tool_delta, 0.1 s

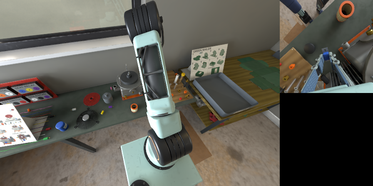R 90 666 535, 0 100 0, -99 0 13, 22. Base. Camera 1540, 0 79 61, 100 0 0

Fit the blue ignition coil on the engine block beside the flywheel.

R501500447500501494478 B500500500
